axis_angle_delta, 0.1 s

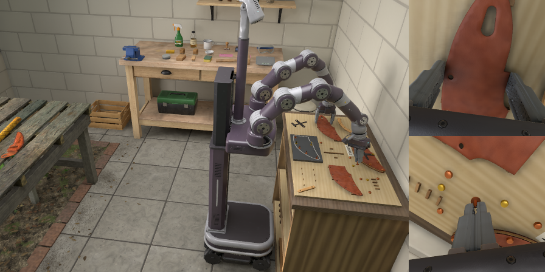R 573 -145 82, 19 -15 -97, -65 72 -24, 4. L 478 333 31, 0 0 -100, 100 0 0, 85. Base. Camera -7 -1654 1097, -12 84 -53, 99 15 1

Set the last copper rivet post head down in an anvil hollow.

right position: -5.0 3.5 -0.1; rotation: 0.61 0.49 -0.62 5.2; gripper: 0.0
left position: 0.0 0.0 0.0; gripper: 7.5
base: 0.0 0.0 0.0
